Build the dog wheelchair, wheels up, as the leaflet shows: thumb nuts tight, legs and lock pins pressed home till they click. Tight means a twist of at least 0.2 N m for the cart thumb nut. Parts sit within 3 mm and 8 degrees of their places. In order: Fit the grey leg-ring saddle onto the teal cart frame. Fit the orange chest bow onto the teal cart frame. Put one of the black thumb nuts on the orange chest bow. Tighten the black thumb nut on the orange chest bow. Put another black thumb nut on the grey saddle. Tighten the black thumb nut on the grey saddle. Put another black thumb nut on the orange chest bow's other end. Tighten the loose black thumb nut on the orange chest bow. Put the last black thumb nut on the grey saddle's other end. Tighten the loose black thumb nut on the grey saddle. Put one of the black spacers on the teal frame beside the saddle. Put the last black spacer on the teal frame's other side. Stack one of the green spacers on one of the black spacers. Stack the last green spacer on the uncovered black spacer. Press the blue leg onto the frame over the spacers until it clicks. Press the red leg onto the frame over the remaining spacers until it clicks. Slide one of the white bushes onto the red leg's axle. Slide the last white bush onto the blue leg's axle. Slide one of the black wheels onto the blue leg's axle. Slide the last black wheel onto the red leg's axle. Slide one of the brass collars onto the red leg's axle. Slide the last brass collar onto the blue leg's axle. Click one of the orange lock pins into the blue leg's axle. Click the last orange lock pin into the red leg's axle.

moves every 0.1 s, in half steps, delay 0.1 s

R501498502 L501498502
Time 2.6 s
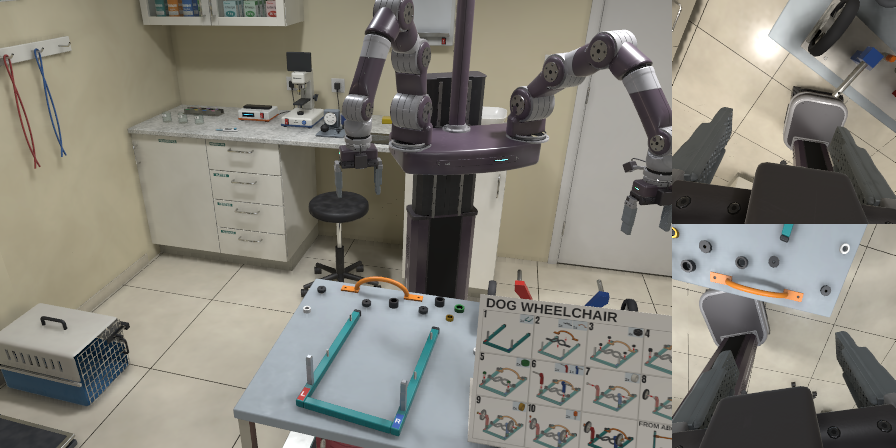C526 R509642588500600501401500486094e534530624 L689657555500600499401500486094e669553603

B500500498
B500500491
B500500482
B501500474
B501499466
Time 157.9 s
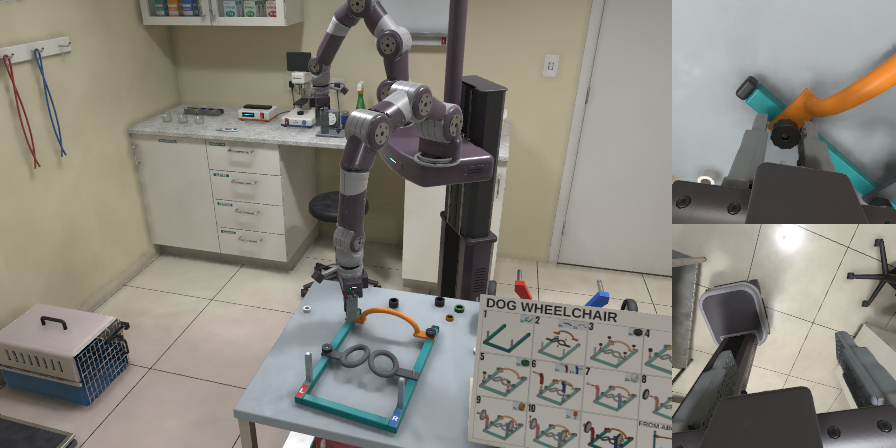C526 R481642743501600500477500597094e519531722 L502715550500600500516500401031e515590563

hold
hold
hold
L502498501500506500500
L502498501500544500500
L502498501501584502500
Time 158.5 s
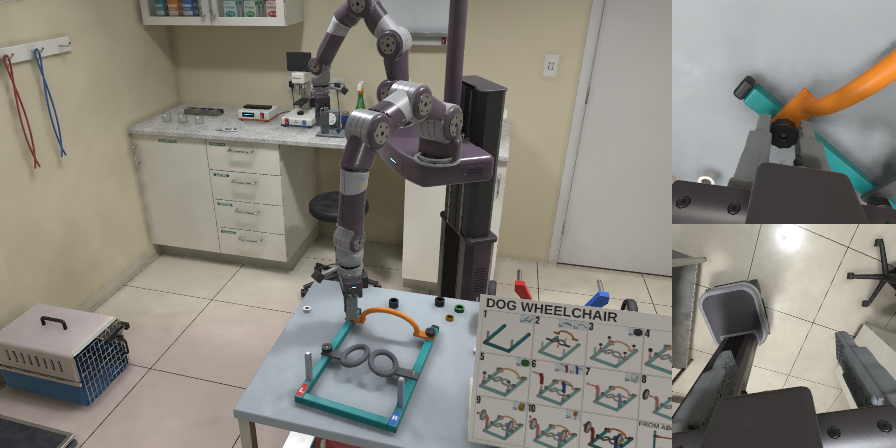C526 R481642743501600500477500597094e519531722 L502714550500600500510500400026e515590563

L502498501501600502500
L502498501501604502500
L502498501500606500500
L502498501500604500500
L501498502501604502500
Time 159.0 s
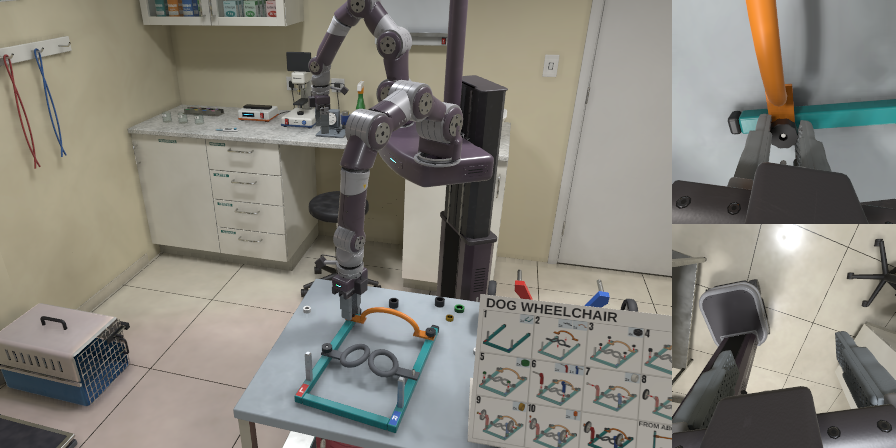C526 R481642743501600500477500597094e519531722 L502715550500600500430500429025e515590563

L501498502502604501500
L502498501500604500500
L502498501500604500500
L502498501500604500500
L502498501502604499500
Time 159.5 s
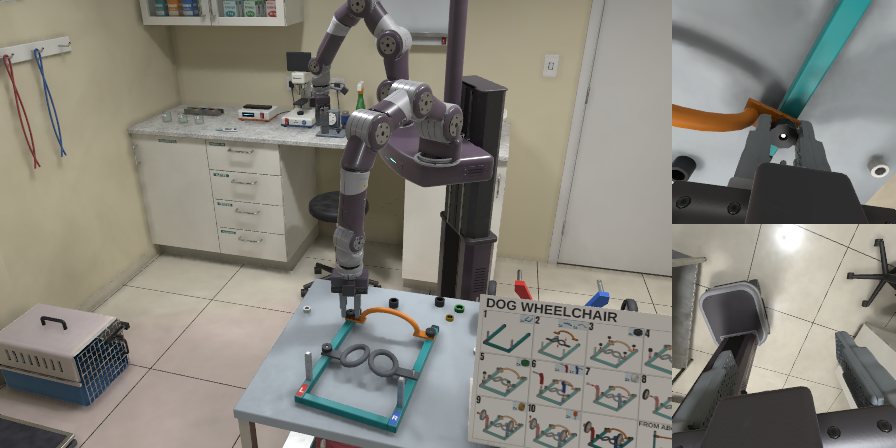C526 R481642743501600500477500597094e519531722 L502715550500600500405500531025e515590563

L502498501502604499500
L502498501501606502500
L502498501501606502500
L502498501502600499500
L502498501502578499500
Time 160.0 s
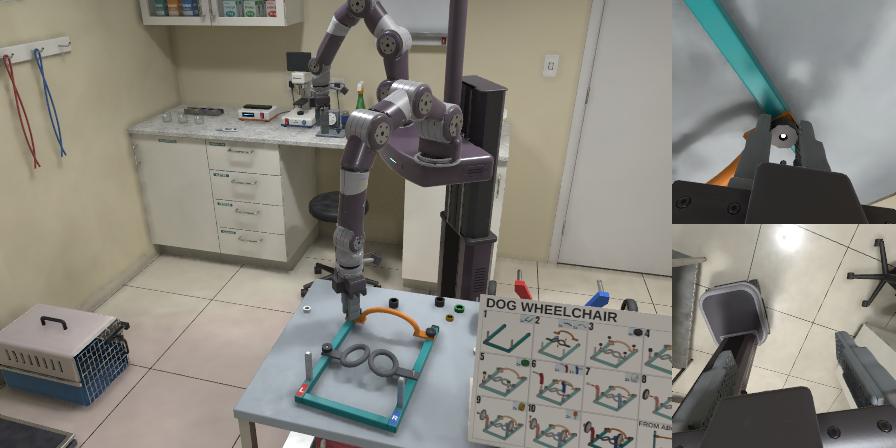C526 R481642743501600500477500597094e519531722 L502715550500600500475500597025e515590563

L502498499502558499500
L502498499500548500500
L502498499500546500500
L500498500500546500500
L500498500501546502500
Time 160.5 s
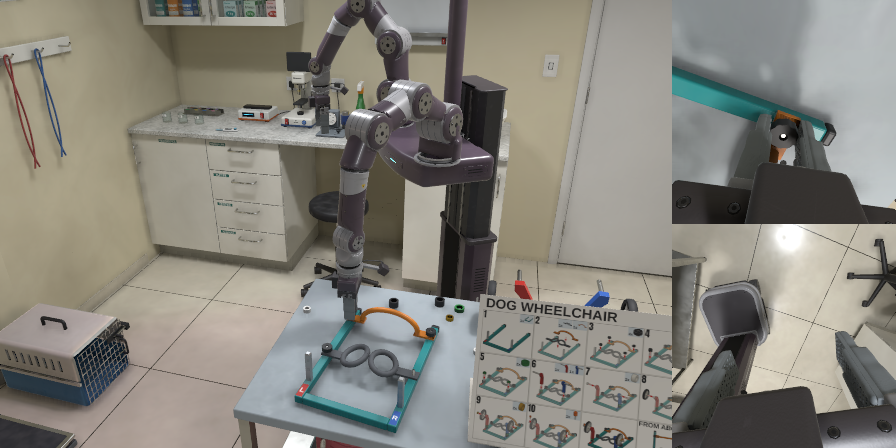C526 R481642743501600500477500597094e519531722 L502715550501600499529500596025e515590563

L502498499502546501500
L502498499500546500500
L502498499500546500500
L500498500500546500500
L500498500500548500500
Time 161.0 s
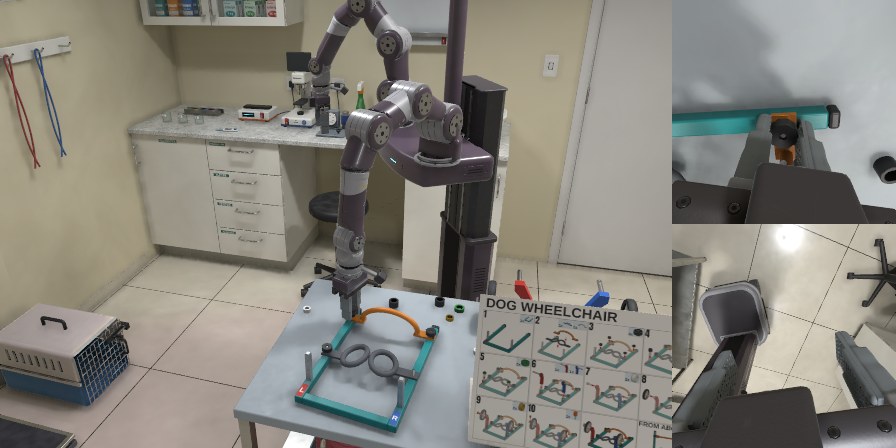C526 R481642743501600500477500597094e519531722 L502715550500600500564500577025e515590563

L502498499500548500500
L502498499500548500500
L502498499500544500500
L500498500500534500500
L502498499500498500500
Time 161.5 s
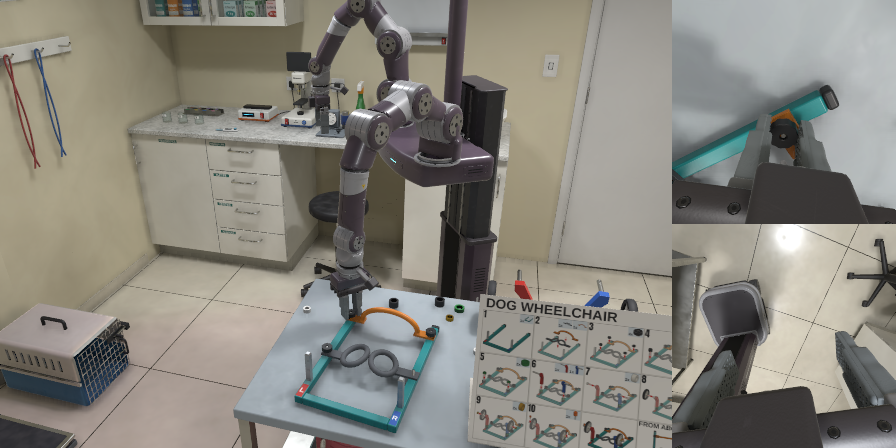C526 R481642743501600500477500597094e519531722 L502715550500600500592500540026e515590563

hold
hold
hold
hold
L502498501500500500510
L502498501500500500505
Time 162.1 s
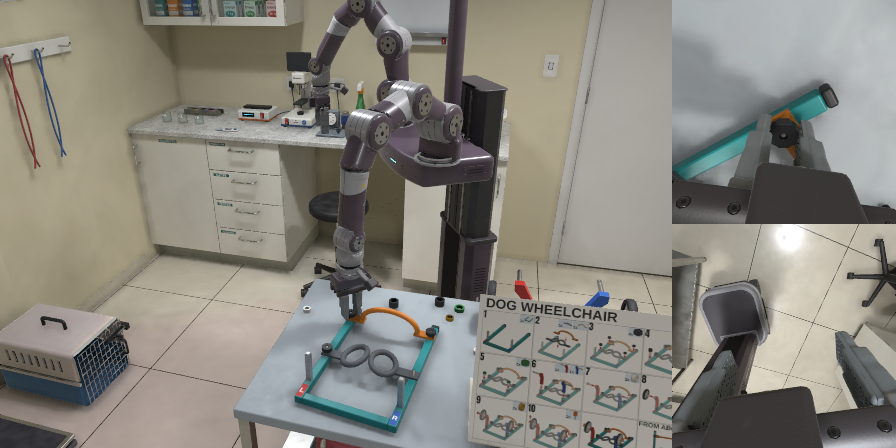C526 R481642743501600500477500597094e519531722 L502715550500600500590500543025e515590563

hold
hold
hold
L502482501500496500500
L502458501500494500515
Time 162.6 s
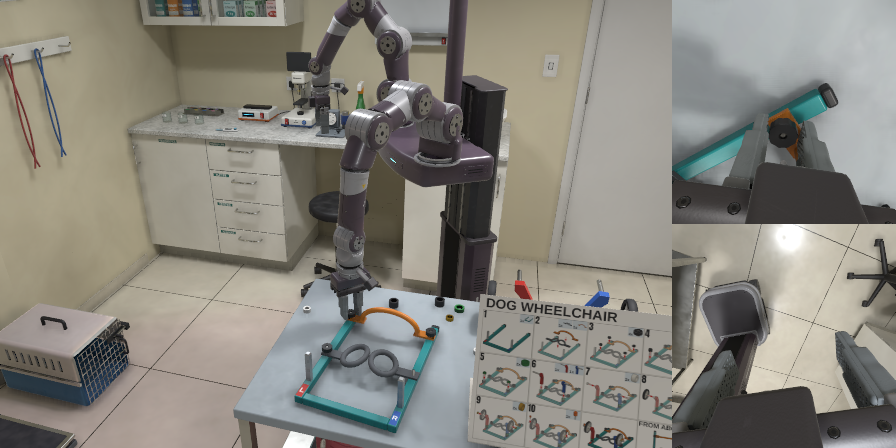C526 R481642743501600500477500597094e519531722 L502713550500600500590500544030e515588563

L513448496500482500500
L528452488500468500500
L546460478500452500500
L564470470500436500500
L569478467500428500500
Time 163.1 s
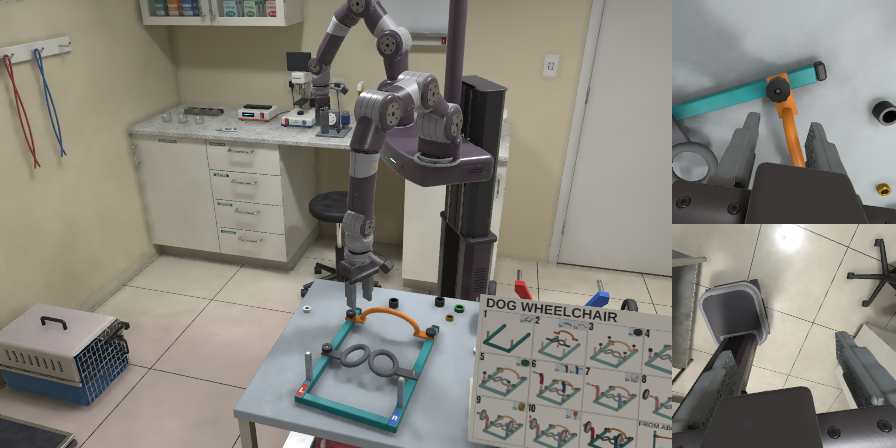C526 R481642743501600500477500597094e519531722 L510702546500600499573501569045e520578562

L569480467500426500500
L566484470501426498500
L562486471501426498500
L558488472499424498500
L559490474499424498500
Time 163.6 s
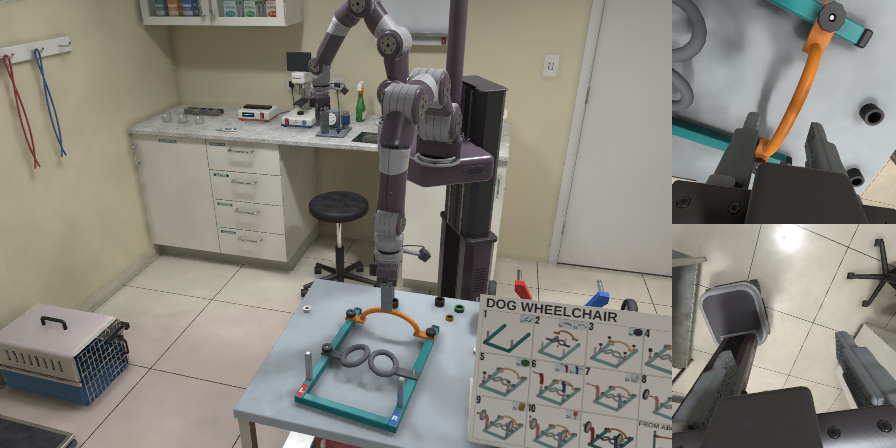C526 R481642743501600500477500597094e519531722 L529697537500600500503500600045e537573554

L557494474500424500500
L556496473500424500500
L555496473499426498500
L553496474499426498500
L553498474499424498500
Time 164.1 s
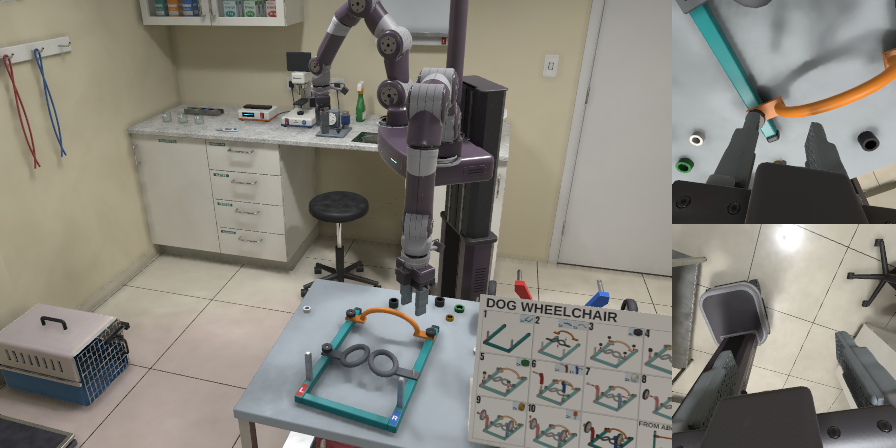C526 R481642743501600500477500597094e519531722 L543696530500600500441500581045e547572550

L553500476499424498500
L555504475500426500500
L555506475500426500500
L555508475499426498500
L555510473499426498500
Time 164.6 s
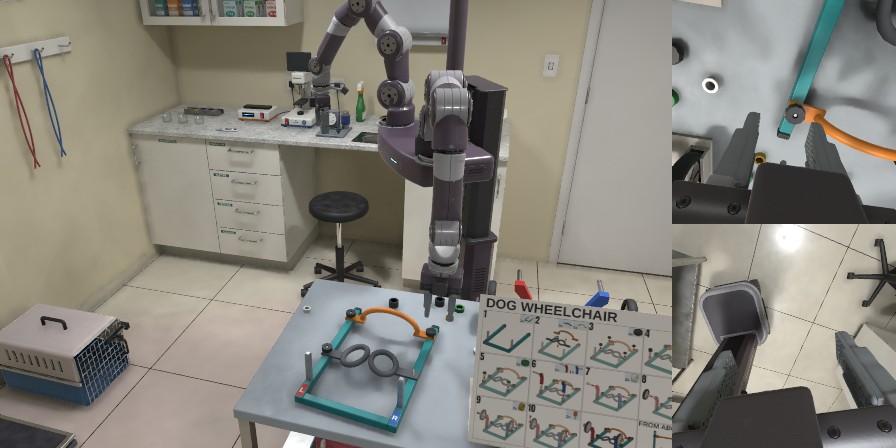C526 R481642743501600500477500597094e519531722 L559698522500600500401500514045e561575546

L556514473499426498500
L558518472499426498500
L560522470498424499500
L562526471498426499500
L564530470499430498500
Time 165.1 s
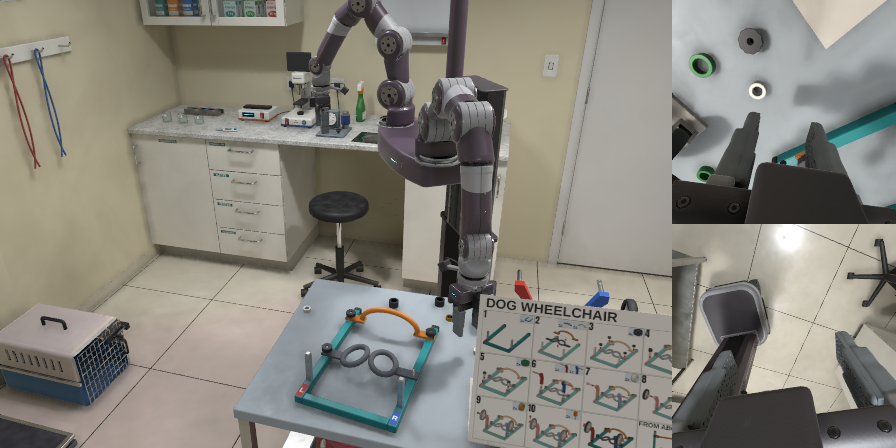C526 R481642743501600500477500597094e519531722 L574703514500600500413500451045e571581543

L565534468500434500500
L553530474498448501500
L537520483498468499500
L524512489499482498500
L513506496499492498500
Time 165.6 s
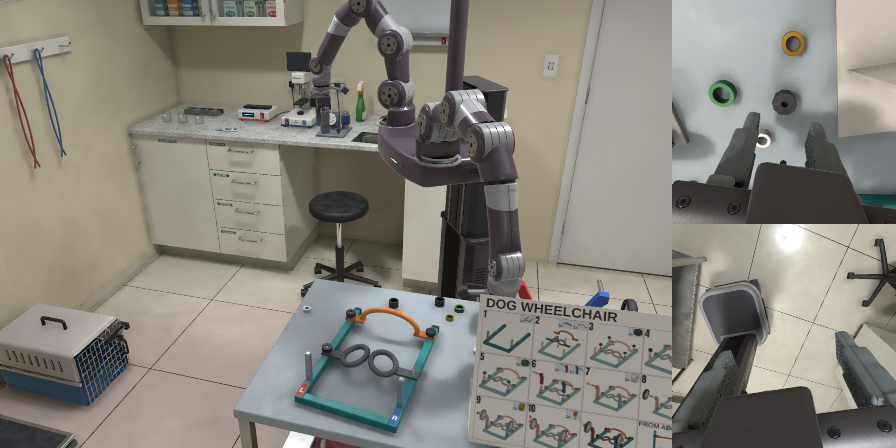C526 R481642742501600500477500597094e519531722 L589711507500600501446500416045e581592541

hold
hold
hold
L500498500500498500500
L500504500
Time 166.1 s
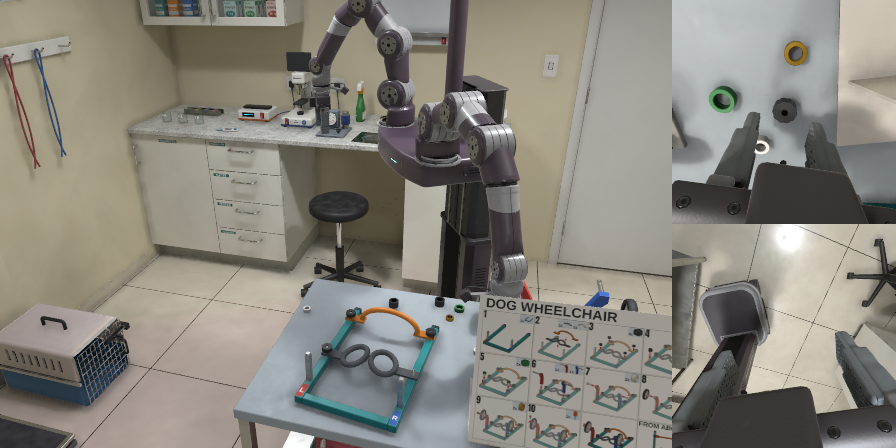C526 R481642743501600500477500597094e519531722 L590712507500600500449500414045e582594541

L504518499
L506528498
L504530499498500501500
L500526500
L499518502
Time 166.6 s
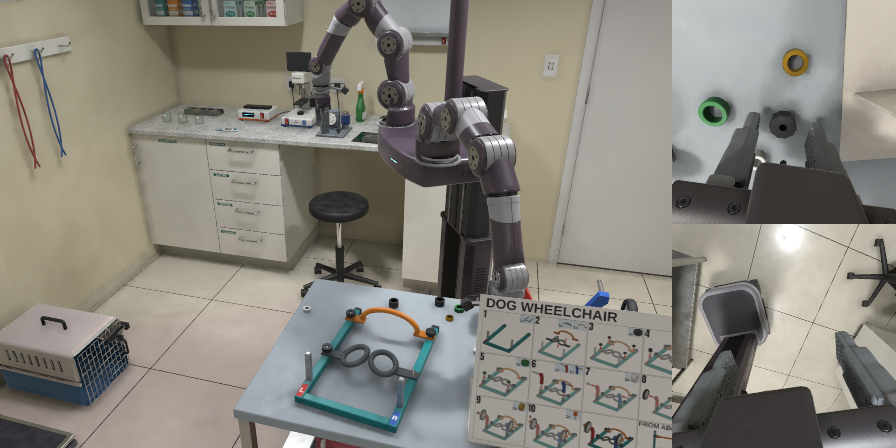C526 R481642743501600500477500597094e519531722 L590719506500600500449500414045e583601541

L501510502
L501504502
hold
L499498502500500500460
L499498502500500500460
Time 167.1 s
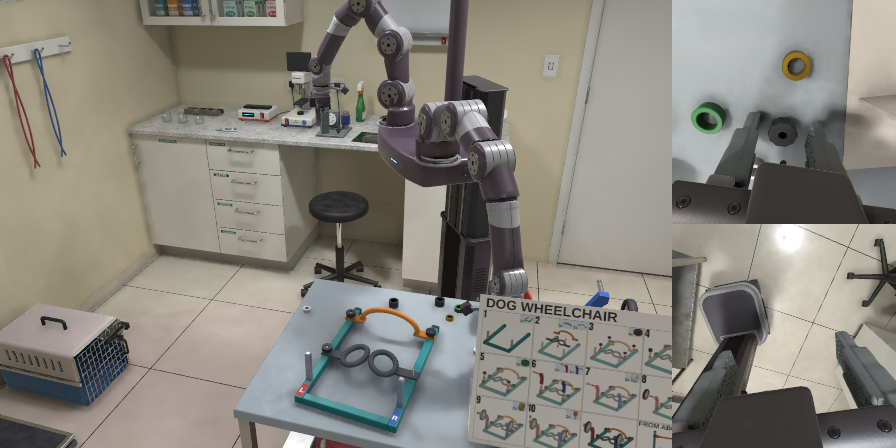C526 R481642743501600500477500597094e519531722 L590720506500600500449500414041e583603541

L501498502500500500460
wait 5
L498498501
hold
L499498502
hold
hold
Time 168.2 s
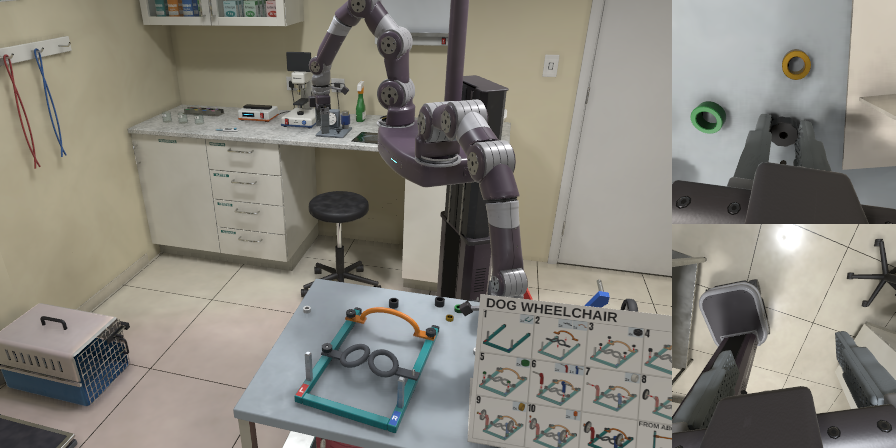C526 R481642743501600500477500597094e519531722 L590721506500600500449500414026e583603541

L499474502500498500500
L496452501500494500500
L480444504500484500500
L462446505500472500500
L433454506502454499500
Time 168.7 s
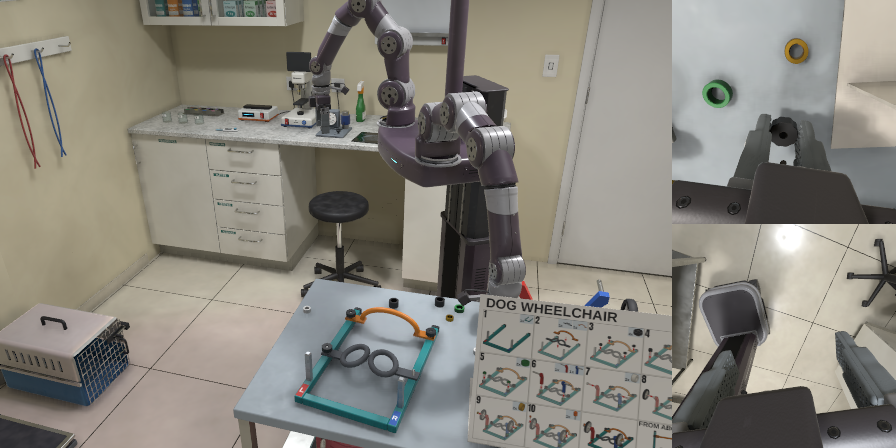C526 R481642743501600500477500597094e519531722 L586709506500600499460499408026e580592541

L409466504502440499500
L399482497500434500500
L398494489500430500500
L400498474500426500500
L402498460498428501500
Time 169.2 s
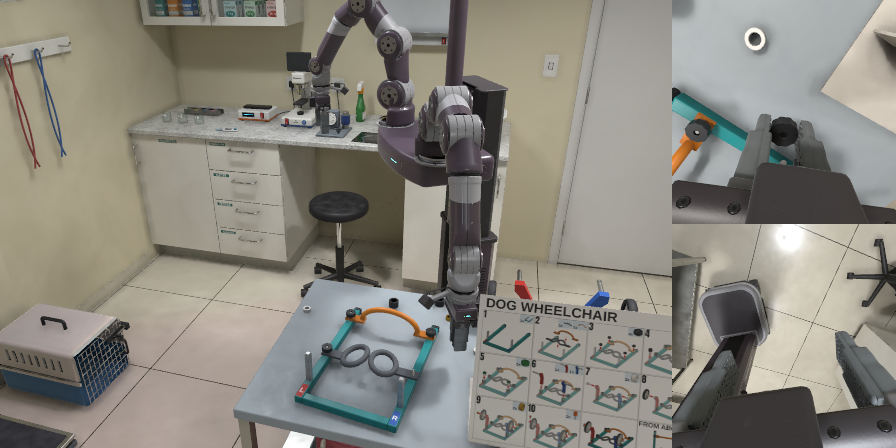C526 R481642743501600500477500597094e519531722 L559705503501600500523500403026e561589540

L410498458499440502500
L420500463499452502500
L442500474498470501500
L464498484498484501500
L481496491498492501500
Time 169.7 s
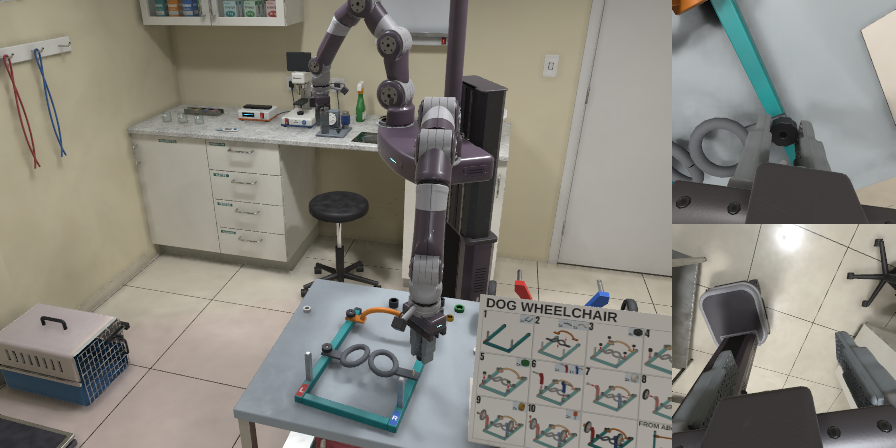C526 R481642742501600500477500597094e519531722 L541705494501600500559500419026e550596540

L490498495500496500500
hold
hold
hold
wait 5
L498508501499500502500
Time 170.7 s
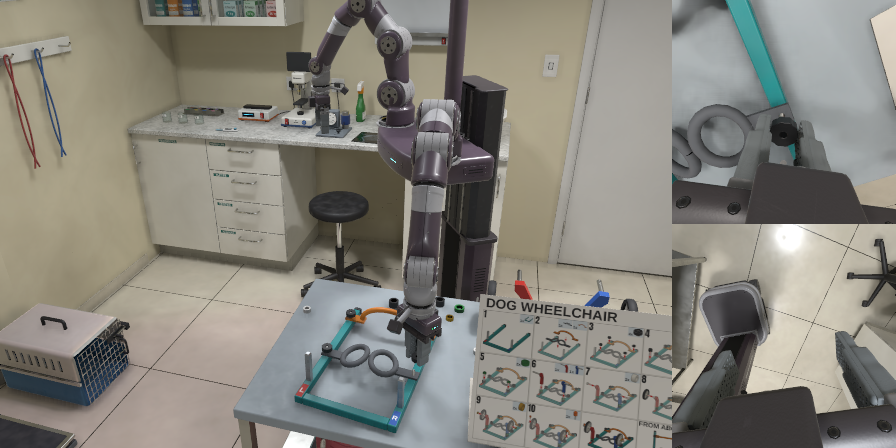C526 R481642743501600500477500597094e519531722 L539705493501600500560500420026e549597540

L493518498
L493518498497500503500
L496512499
L498508501
L501506502
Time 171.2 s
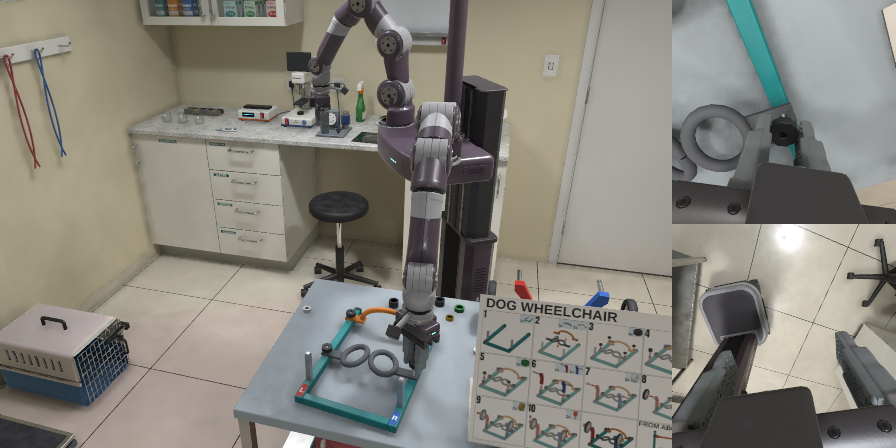C526 R481642742501600500477500597094e519531722 L538709493499600499560500420026e549600540

L501506502
L501508502
L501512502
L502512501
L502506501
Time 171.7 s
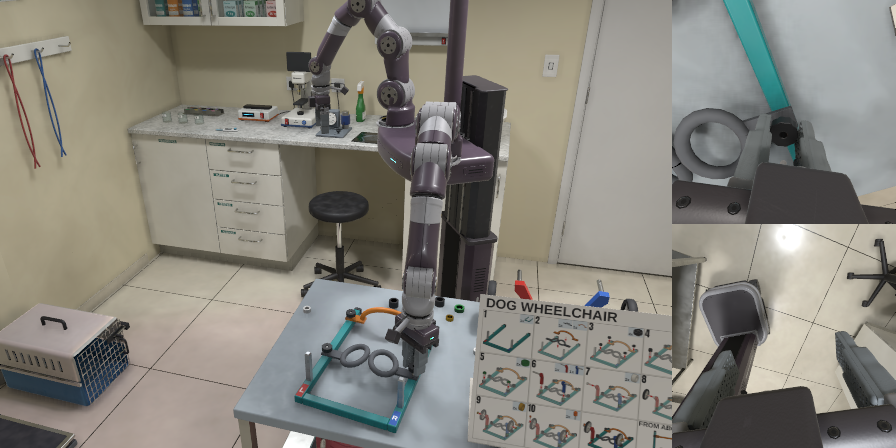C526 R481642743501600500477500597094e519531722 L538712493499600499560500420026e549604539

hold
hold
hold
L502500501500548500500
L502500501498598501500
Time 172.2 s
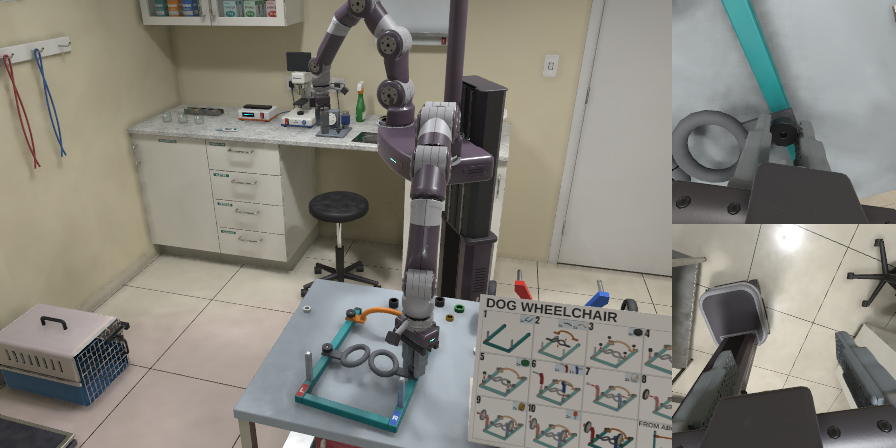C526 R481642743501600500477500597094e519531722 L538713493499600499560500420026e549605539

L502500501498614501500
L502500501498616501500
L502500501498616499500
L502500501498616499500
L502500501498616501500
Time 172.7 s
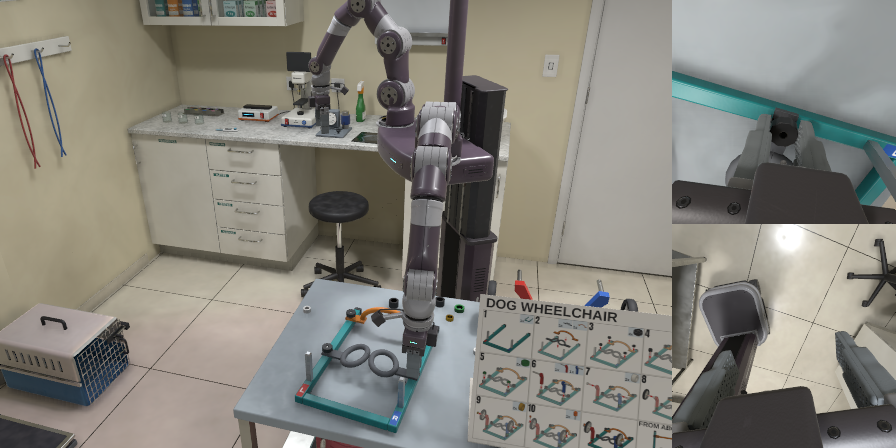C526 R481642743501600500477500597094e519531722 L538713493498600500463499407026e549605539

L502500501498616501500
L502500501498616501500
L502500501498616501500
L502500501498616501500
L502500501498618501500
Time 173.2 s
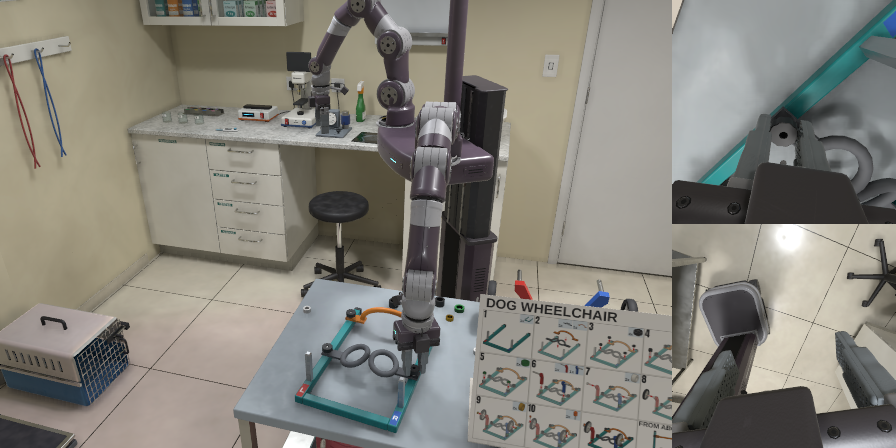C526 R481642743501600500477500597094e519531722 L538713493499600500400499503026e549606540

L502500501498616501500
L502500501498616501500
L502500501498616501500
L502500501498616501500
L502500501498616501500
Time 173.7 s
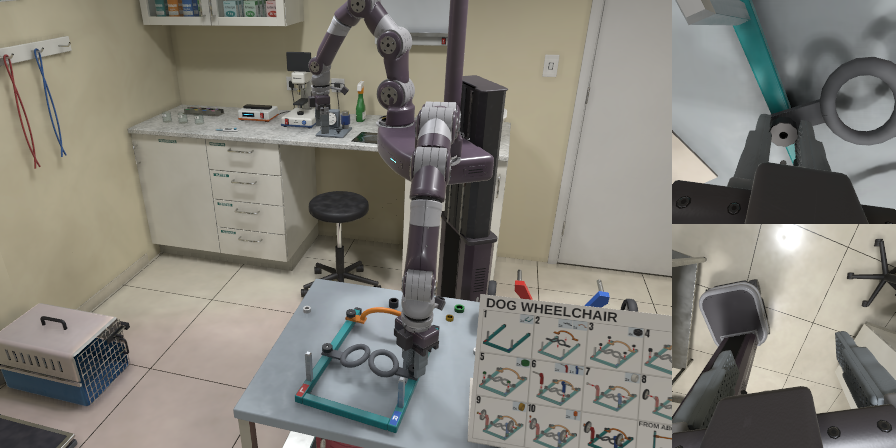C526 R481642743501600500477500597094e519531722 L538713493499600500449500586026e549605540

L502500501498616501500
L501500502498614501500
L501500502498610501500
L502500501498584501500
L502500501498552501500
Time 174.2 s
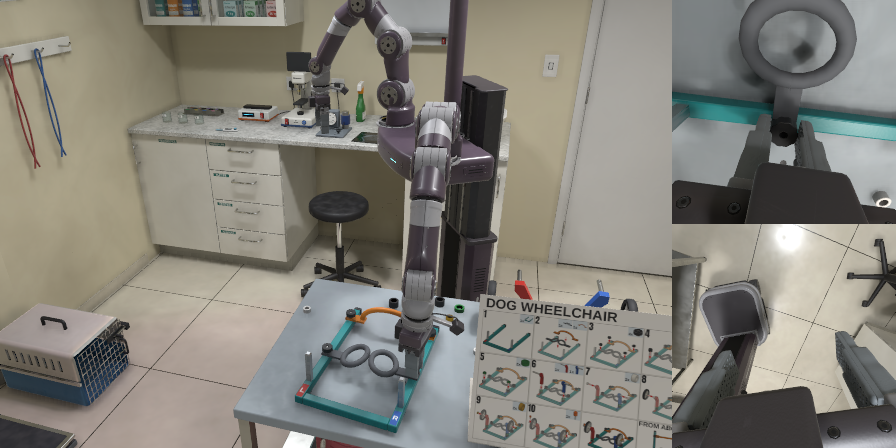C526 R481642743501600500477500597094e519531722 L538713493499600500553500585026e549606540

L502500501498540501500
L501500502498538501500
L501500502498538501500
L501500502498544501500
L501500502498572501500
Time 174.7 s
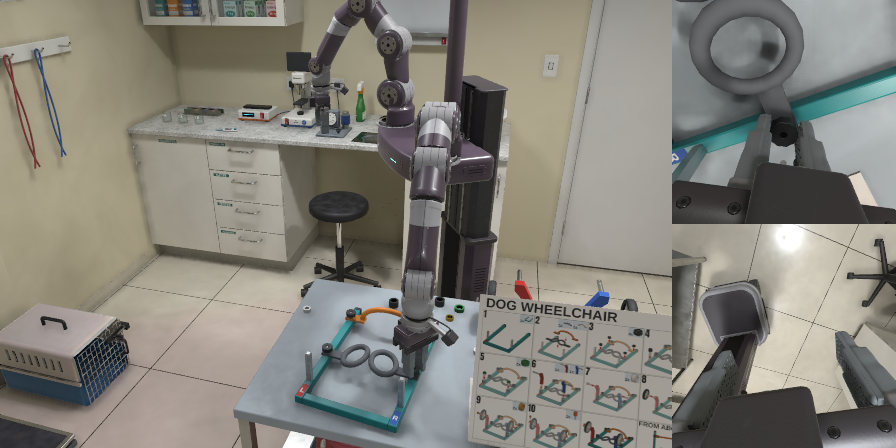C526 R481642743501600500477500597094e519531722 L538713493500600500584500555026e549605540

L501500502498592501510
L502500501498562501506
L502500501498514501500
L501498502499454502500
L501496502501406502500
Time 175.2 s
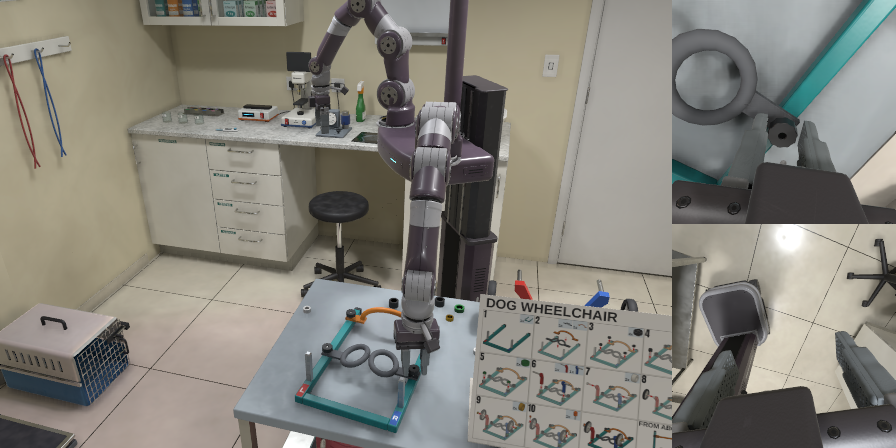C526 R481642742501600500477500597094e519531722 L538714493500600499600500506032e549606540

L501496502502386499500
L501498502502384499500
L501498502500384500500
L501498502500386500500
L501498504502386499500
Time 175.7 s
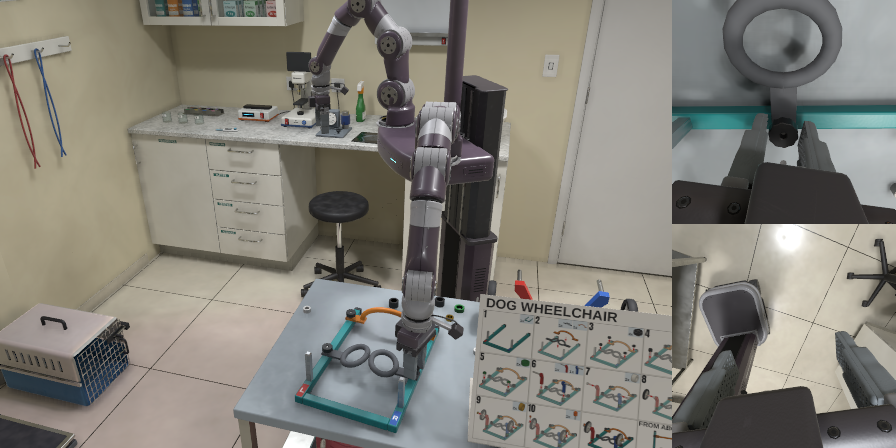C526 R481642743501600500477500597094e519531722 L538714493499600499537501593032e549606540

L501498504502384499500
L501496502500384500500
L501496502500384500500
L501498502502386499500
L501498502502384501500
